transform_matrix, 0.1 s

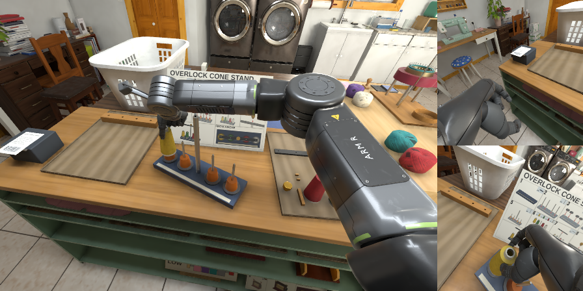R 650 -67 952, 13 23 -97, 86 -51 0, 21, tips 15 22 124, 15 72 125, 7 45 62, -10 42 56, -22 41 51. L 469 392 932, 24 -40 -88, -87 -50 0, 26, tips 15 -19 124, 15 -75 126, 7 -43 74, -10 -41 66, -21 -39 60. Base. Head -22 36. Camera 118 -30 1337, 69 -30 -66, -37 -93 3
right matrix: 0.489 0.863 0.128 0.650 0.833 -0.505 0.225 -0.067 0.259 -0.003 -0.966 0.952; gripper: 0.021; thumb: 0.015 0.022 0.124; index: 0.015 0.072 0.125; middle: 0.007 0.045 0.062; ring: -0.010 0.042 0.056; little: -0.022 0.041 0.051
left matrix: 0.441 -0.866 0.237 0.469 -0.765 -0.501 -0.405 0.392 0.469 -0.002 -0.883 0.932; gripper: 0.026; thumb: 0.015 -0.019 0.124; index: 0.015 -0.075 0.126; middle: 0.007 -0.043 0.074; ring: -0.010 -0.041 0.066; little: -0.021 -0.039 0.060
base: 0.000 0.000 0.000
head: -0.381 0.633

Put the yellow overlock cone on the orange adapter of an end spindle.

right matrix: 0.490 0.862 0.130 0.650 0.832 -0.507 0.226 -0.067 0.260 -0.003 -0.965 0.930; gripper: 0.006; thumb: 0.016 0.033 0.122; index: 0.016 0.059 0.122; little: -0.021 0.041 0.051
left matrix: 0.440 -0.866 0.238 0.468 -0.765 -0.501 -0.404 0.392 0.469 -0.004 -0.883 0.932; index: 0.015 -0.076 0.125; middle: 0.007 -0.044 0.073
base: 0.000 0.000 0.001
